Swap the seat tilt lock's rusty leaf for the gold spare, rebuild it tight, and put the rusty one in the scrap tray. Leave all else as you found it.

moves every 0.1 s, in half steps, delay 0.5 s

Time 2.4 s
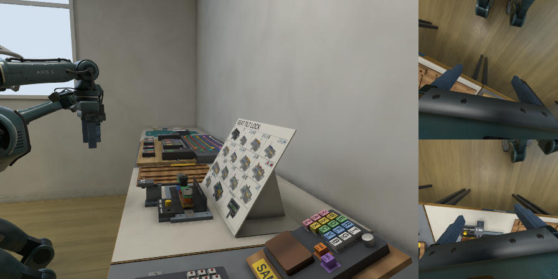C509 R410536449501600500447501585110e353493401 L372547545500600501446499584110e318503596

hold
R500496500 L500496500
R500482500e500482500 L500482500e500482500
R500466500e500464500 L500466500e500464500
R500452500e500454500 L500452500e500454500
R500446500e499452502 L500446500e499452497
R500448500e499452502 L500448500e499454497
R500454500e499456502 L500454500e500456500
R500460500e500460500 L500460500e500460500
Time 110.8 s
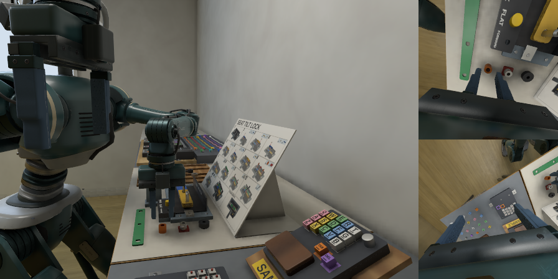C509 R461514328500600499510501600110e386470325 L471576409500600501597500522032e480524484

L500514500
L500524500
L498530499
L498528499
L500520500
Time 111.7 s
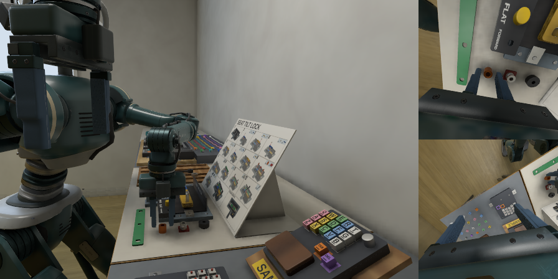C509 R461514328500600499510501600110e386470325 L471582409499600500598501522032e480527485

hold
hold
hold
hold
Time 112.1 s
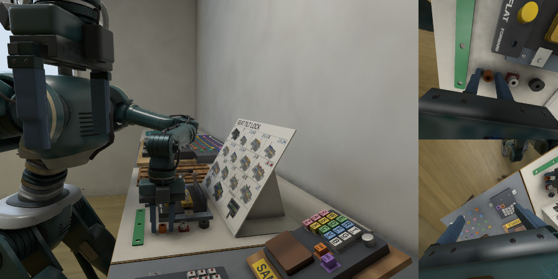C509 R461514328500600499510501600110e386470325 L471584409499600500598501522032e480528485

hold
L500488500
L499474502
L503450504e507468504
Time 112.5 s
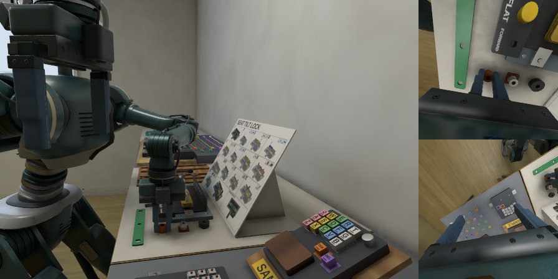C509 R461514328500600499510501600110e386470325 L471584409499600500598501522019e480528485

L505430509
L512414521
L521410539
L532428562
L539452579
L544478591501500498500
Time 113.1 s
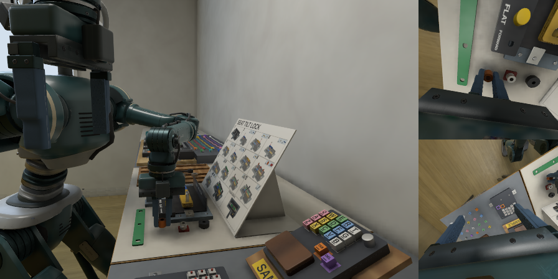C509 R461514328500600499510501600110e386470325 L471577410499600500598501521019e481522486

L543498590
L533518572
L523528549
L511532523
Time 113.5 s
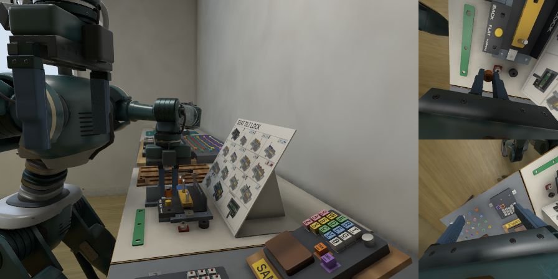C509 R461514328500600499510501600110e386470325 L476560420499600500598501521019e484516497

L504528506e498508508
L500516500
hold
hold
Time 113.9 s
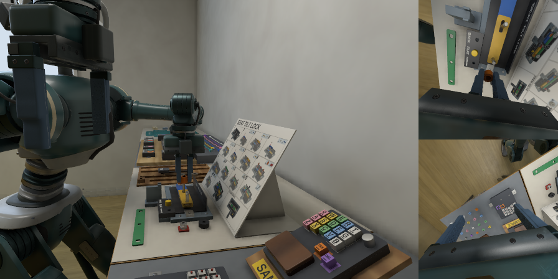C509 R461514328500600499510501600110e386470325 L484561436500600499598500521019e483517513

L499506497
L499512497
L498514499
L500514500
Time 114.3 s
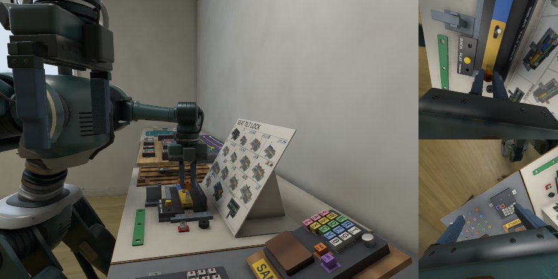C509 R461514328500600499510501600110e386470325 L485565438500600500598500521019e483519514

L500512500
L500512500
L500512500
L500512500
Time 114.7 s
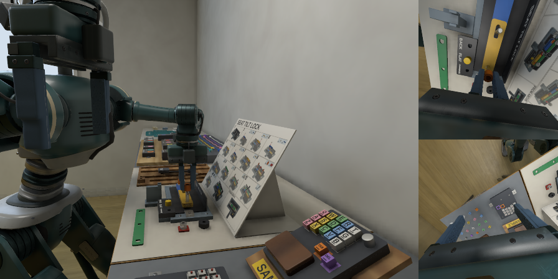C509 R461514328500600499510501600110e386470325 L484567438500600500598500521019e483520514

hold
hold
hold
L500508500
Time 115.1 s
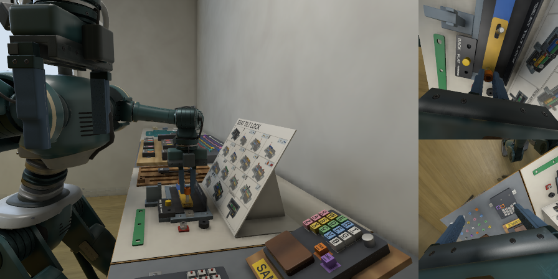C509 R461514328500600499510501600110e386470325 L484570438500600500598500521019e483521514

L500518500
L500522500
L500520500500500500513
L497512501
hold
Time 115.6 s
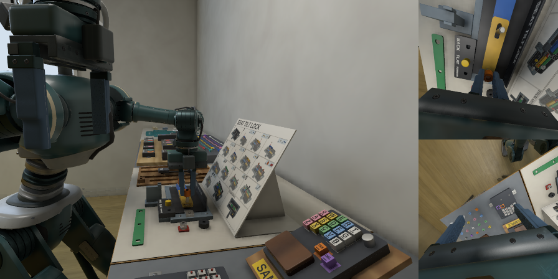C509 R461514328500600499510501600110e386470325 L484571438500600500598500521019e483522514

L500500500
hold
hold
hold
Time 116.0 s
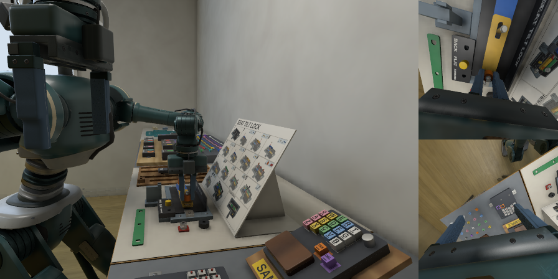C509 R461514328500600499510501600110e386470325 L484575438500600500598500521026e482524514

L500490500
L500476500
L500460500
L500450496500500500508
L501450480
L502460461
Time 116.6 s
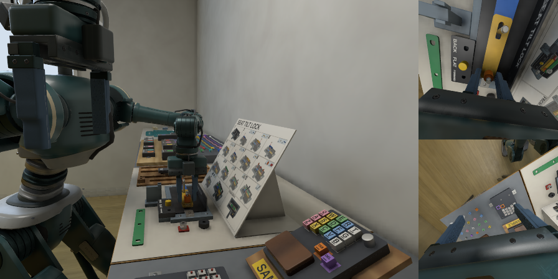C509 R461514328500600499510501600110e386470325 L484575438500600500598500521032e482524514

L501476431
L500492411e500486409
L499514408e495496411
L498536419e490508421
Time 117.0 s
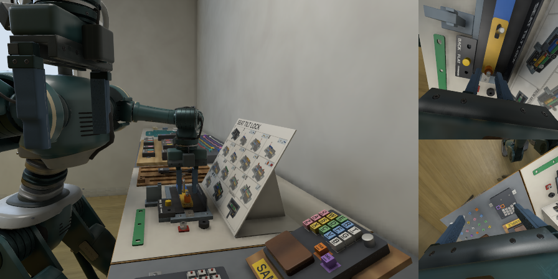C509 R461514328500600499510501600110e386470325 L484566437500600500598500521039e483519512

L498556445
L498564472
L500554491
L501536498
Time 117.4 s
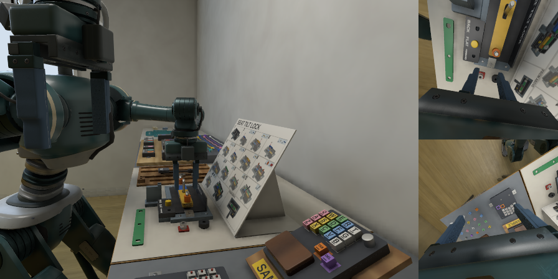C509 R461514328500600499510501600110e386470325 L484562422500600500598500521040e483517495

L500516500
L500506500
hold
hold
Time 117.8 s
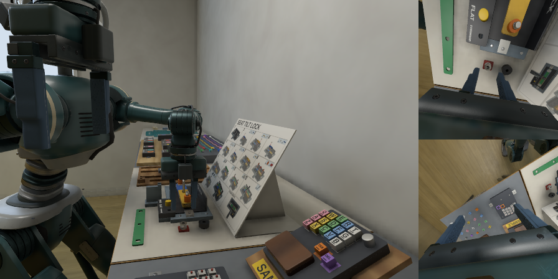C509 R461514328500600499510501600110e386470325 L484574412500600500598500522040e481522488

L499508502
L499518502
L499528502
L499530502
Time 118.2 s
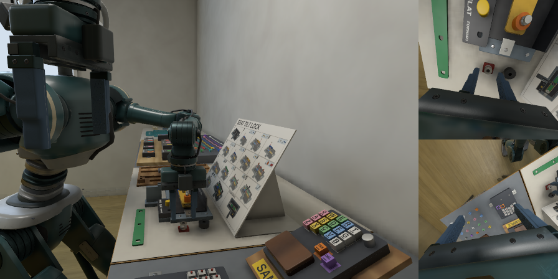C509 R461514328500600499510501600110e386470325 L484577412500600500598500522040e481523488

L499528502
L500522500
hold
L500504500
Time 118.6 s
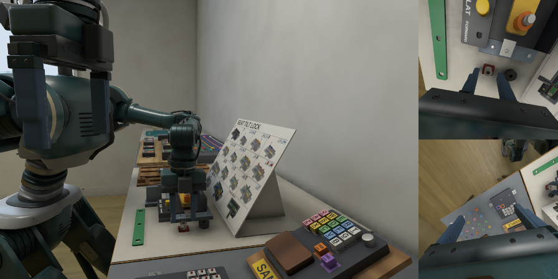C509 R461514328500600499510501600110e386470325 L484580412500600500598500522040e481525488

L500502500502500501460
hold
L498502499499500502500
hold
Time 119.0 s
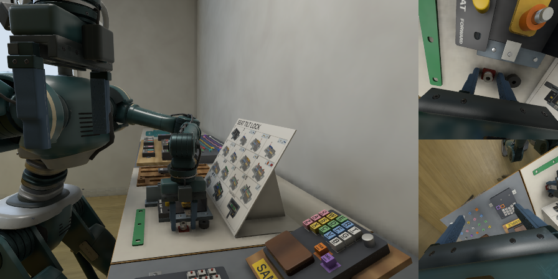C509 R461514328500600499510501600110e386470325 L484585412500600500598500522040e481527488

hold
hold
L500490500
L500474500
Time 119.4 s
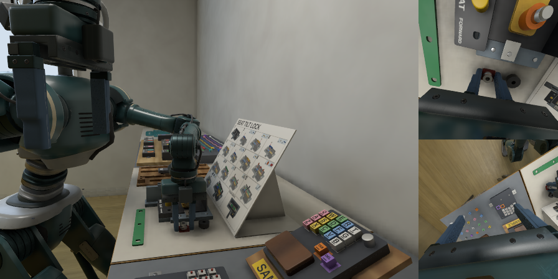C509 R461514328500600499510501600110e386470325 L484585412500600500598500522028e481527488

L502446505
L501424512
L499408529e513448529
L498408550
L496426576
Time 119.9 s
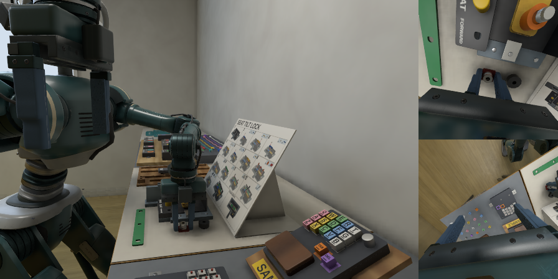C509 R461514328500600499510501600110e386470325 L484583412499600500598501522028e481526488

L491450596
L490470606
L490480611
L490490611
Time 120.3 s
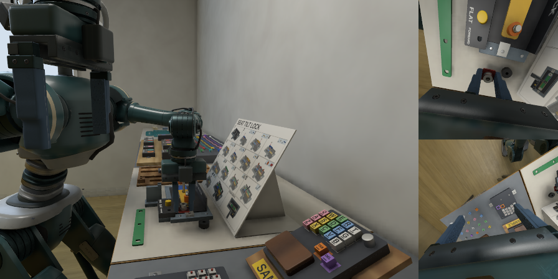C509 R461514328500600499510501600110e386470325 L484567417500600500598500522028e483517494

L490498606503500499500
L492512585
L493524559
L497530530
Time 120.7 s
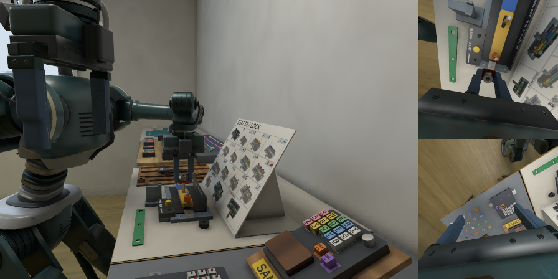C509 R461514328500600499510501600110e386470325 L482557436500600499598500521028e483515515

L499528511e494508517
L500518500
hold
hold
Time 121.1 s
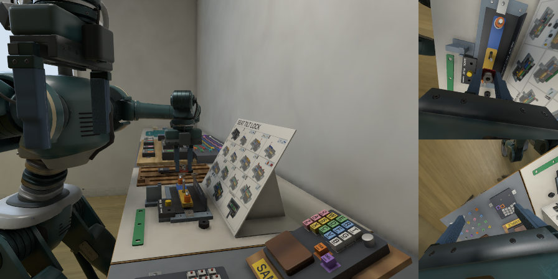C509 R461514328500600499510501600110e386470325 L480558456500600500598500521028e479517532

hold
L502508501
L502514501498500499500
L499516502
